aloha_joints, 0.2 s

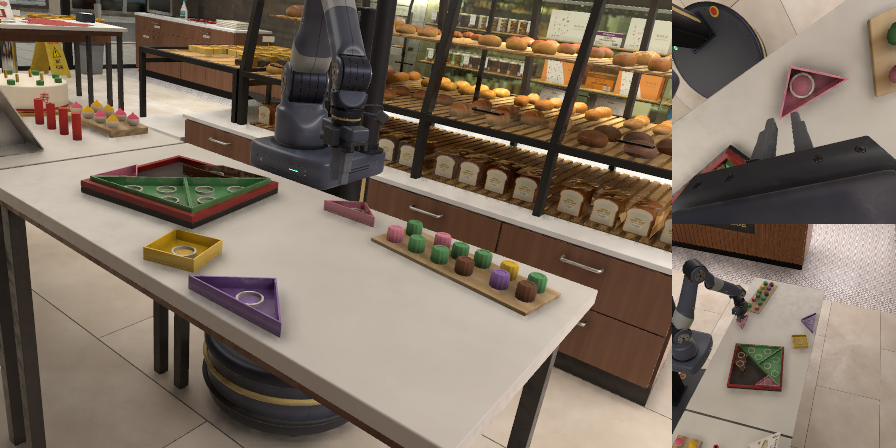R joints -54 32 99 0 49 -111, 295 323 902, 0 -1 -100, 25 97 -1, 22. Torso joints 491. Base. Camera 1290 1048 1269, -76 -54 -36, -62 78 11
[-0.944, 0.562, 1.733, -0.008, 0.858, -1.934, 0.20, 0.491, 0.000, 0.000, 0.000]

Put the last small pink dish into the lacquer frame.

[-0.988, 0.587, 1.697, -0.008, 0.868, -2.195, 0.20, 0.491, 0.000, 0.000, 0.000]
